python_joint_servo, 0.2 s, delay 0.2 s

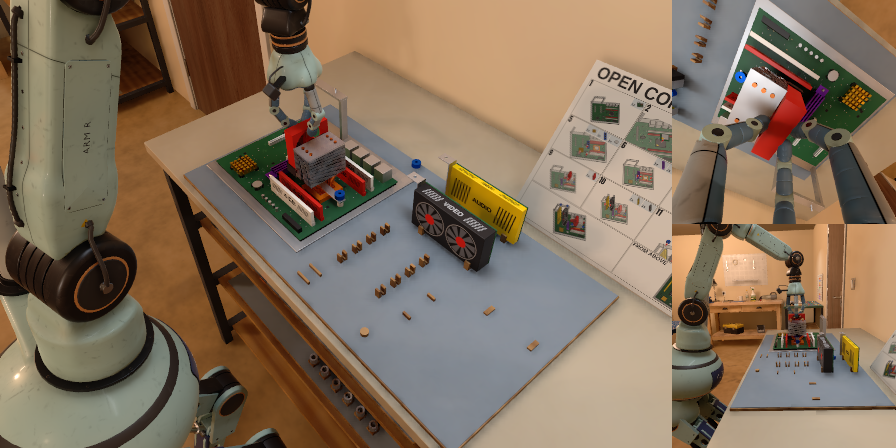R joints -17 7 103 -7 60 -71, 413 109 159, 2 -6 -100, -2 100 -6, 22, tips 0 -26 147, 11 9 145, -13 9 144. Torso joints 208. Base. Camera -37 -581 726, 42 56 -71, 78 -63 -4
arm.servo_j([-0.297, 0.121, 1.802, -0.130, 1.051, -1.234])
arm.gripper.move(0.022)
arm.move_thumb(0.000, -0.026, 0.147)
arm.move_index(0.011, 0.009, 0.145)
arm.move_middle(-0.013, 0.009, 0.144)
torso.move(0.208)
base.move(0.000, 0.000, 0.000)

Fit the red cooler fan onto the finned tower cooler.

arm.servo_j([-0.297, 0.134, 1.818, -0.134, 1.022, -1.228])
arm.gripper.move(0.006)
arm.move_thumb(0.000, -0.009, 0.140)
arm.move_index(0.008, -0.005, 0.140)
arm.move_middle(-0.014, 0.000, 0.142)
